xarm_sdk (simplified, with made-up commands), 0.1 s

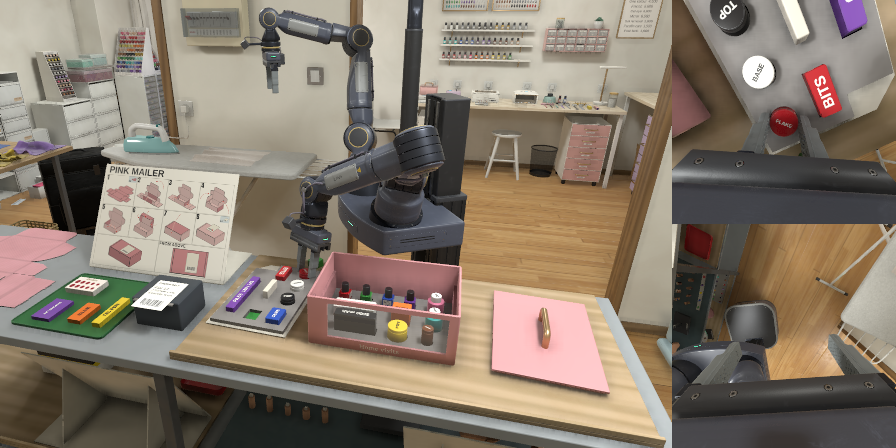R 345 -343 433, 0 0 -100, 0 -100 0, 110. L 374 290 40, 17 9 -98, 46 -89 0, 36. Base. Camera 600 1376 655, -25 -88 -40, -96 27 0
right.set_servo_cartesian([345.1, -342.8, 433.1, -179.9, 0.1, -0.1])
right.set_gripper_position(850)
left.set_servo_cartesian([374.0, 289.9, 39.7, -180.0, -11.0, 27.3])
left.set_gripper_position(278)
base.move(0.0, 0.0, 0.0)

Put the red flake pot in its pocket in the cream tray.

right.set_servo_cartesian([345.2, -343.0, 433.2, -180.0, 0.1, -0.1])
left.set_servo_cartesian([373.9, 290.0, 39.6, -179.9, -11.0, 27.3])
left.set_gripper_position(374)
base.move(0.1, -0.1, 0.0)
